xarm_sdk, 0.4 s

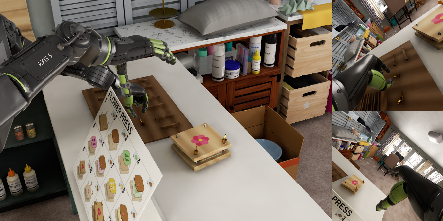R 451 -118 417, 36 21 -91, 78 46 42, 96, tips 15 -12 123, 21 106 124, 4 107 125, -13 107 122, -28 105 102. L 436 285 58, 11 6 -99, -89 -45 -13, 11, tips 15 -29 124, 16 -65 125, 6 -44 74, -10 -40 66, -21 -39 59. Base. Camera 410 -984 870, 8 84 -54, 99 -12 -4
right.set_servo_cartesian([451.3, -117.9, 416.8, 155.1, 0.0, 120.6])
right.set_gripper_position(850)
right.move_thumb(15.1, -12.4, 122.8)
right.move_index(21.2, 105.9, 124.1)
right.move_middle(4.1, 106.6, 125.2)
right.move_ring(-12.7, 106.7, 121.7)
right.move_little(-28.0, 104.7, 101.9)
left.set_servo_cartesian([435.9, 284.9, 57.6, -172.8, 0.3, -63.1])
left.set_gripper_position(94)
left.move_thumb(15.0, -28.6, 124.4)
left.move_index(15.7, -64.6, 125.1)
left.move_middle(5.8, -43.8, 73.8)
left.move_ring(-9.7, -40.1, 65.9)
left.move_little(-21.3, -39.5, 59.3)
base.move(0.0, 0.0, 0.0)

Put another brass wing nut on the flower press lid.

right.set_servo_cartesian([450.9, -117.8, 417.1, 155.0, 0.0, 120.6])
right.move_thumb(14.3, -12.2, 123.3)
right.move_index(21.2, 106.0, 124.4)
right.move_middle(4.1, 106.4, 125.2)
right.move_ring(-13.0, 106.6, 121.8)
right.move_little(-28.7, 105.1, 101.9)
left.set_servo_cartesian([435.4, 284.9, 55.5, -172.8, 0.4, -63.2])
left.move_thumb(15.0, -28.3, 124.3)
left.move_index(15.9, -65.2, 125.0)
left.move_middle(5.7, -44.3, 73.7)
left.move_ring(-9.7, -40.2, 65.5)
left.move_little(-21.2, -39.5, 59.3)
